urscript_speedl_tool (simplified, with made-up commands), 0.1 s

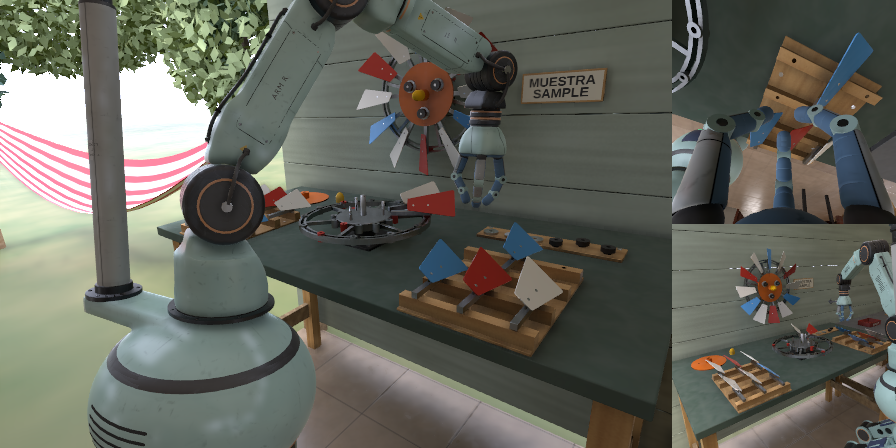R 281 232 839, -8 100 -5, 66 2 -75, 29, tips 0 -23 147, 19 11 146, -19 11 146. Base. Camera 390, -2 31 95, 100 6 0

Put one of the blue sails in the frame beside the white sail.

speedl(in_tool([-0.068, 0.237, 0.084, -0.02, -0.04, -0.34]), a=5)
rq_move(203)
set_thumb([0.000, 0.000, 0.000])
set_index([0.000, 0.000, 0.000])
set_middle([0.000, 0.000, 0.000])
set_base([0.000, 0.000, 0.00])
